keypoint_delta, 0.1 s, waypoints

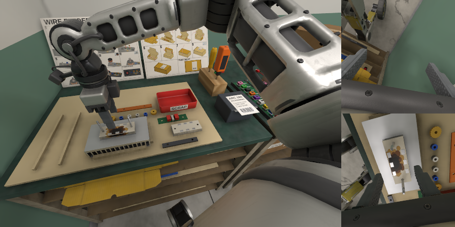R -179 280 268, 0 100 0, -23 0 97, 58. L -313 162 -289, 0 100 0, -86 0 -51, 110. Base. Head -30 45. Camera 408, 0 70 71, 100 0 0

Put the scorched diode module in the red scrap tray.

R499550499500499500500499500 L501500500 B500500500 E502500
